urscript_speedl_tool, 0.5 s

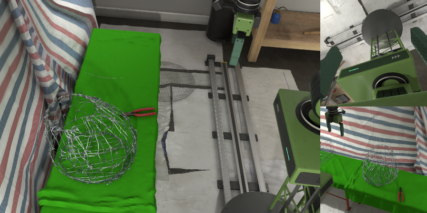R 276 620 891, 0 100 0, 20 0 98, 104. Camera 1408, 6 70 71, 100 -8 0

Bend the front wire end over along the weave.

speedl(in_tool([-0.009, 0.124, 0.000, 0.00, 0.00, 0.32]), a=5)
rq_move(0)
